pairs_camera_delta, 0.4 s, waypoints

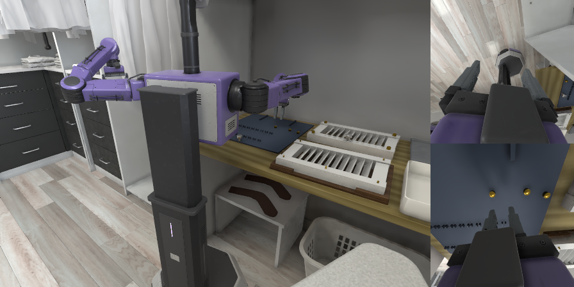R 381 -160 1431, 2 92 39, 84 20 -50, 28. L -518 -284 1266, 2 92 40, 92 -17 35, 94. Base. Camera 528, -2 -92 -40

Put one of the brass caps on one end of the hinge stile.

R: position x=-4 y=+19 z=+46 rotation rx=+0.6 ry=+4.4 rz=+1.8 | L: position x=+0 y=+0 z=+0 | base forward=+0 left=+0 turn_left=+0.0
